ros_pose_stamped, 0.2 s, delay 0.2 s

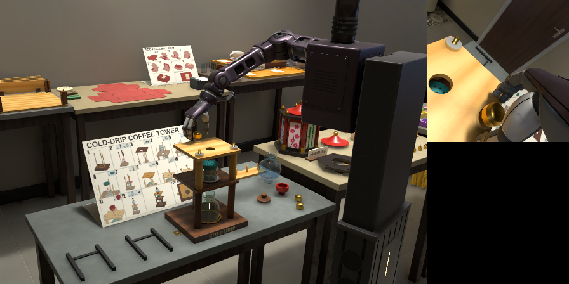R 495 78 306, 0 0 -100, 22 98 0, 54, tips 12 5 105, 20 71 106, 6 71 106, -8 34 50, -18 34 44. Base. Camera -463 1128 777, 61 -72 -33, -76 -65 3
pose: {position: {x: 0.4951, y: 0.0776, z: 0.3063}, orientation: {x: -0.110, y: -0.994, z: 0.000, w: 0.002}}
gripper: {position: 0.0538}
thumb: {thumb_x: 0.0119, thumb_y: 0.0046, thumb_z: 0.1049}
index: {index_x: 0.0203, index_y: 0.0712, index_z: 0.1056}
middle: {middle_x: 0.0056, middle_y: 0.0709, middle_z: 0.1057}
ring: {ring_x: -0.0081, ring_y: 0.0340, ring_z: 0.0498}
little: {little_x: -0.0182, little_y: 0.0342, little_z: 0.0444}
base: {forward: 0.0000, left: 0.0000, turn_left: 0.000}

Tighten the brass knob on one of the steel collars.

pose: {position: {x: 0.4919, y: 0.0829, z: 0.3060}, orientation: {x: 0.033, y: -0.999, z: 0.000, w: 0.004}}
gripper: {position: 0.0714}
thumb: {thumb_x: 0.0126, thumb_y: -0.0026, thumb_z: 0.1044}
index: {index_x: 0.0200, index_y: 0.0811, index_z: 0.1048}
middle: {middle_x: 0.0056, middle_y: 0.0808, middle_z: 0.1050}
ring: {ring_x: -0.0081, ring_y: 0.0340, ring_z: 0.0548}
little: {little_x: -0.0180, little_y: 0.0331, little_z: 0.0466}
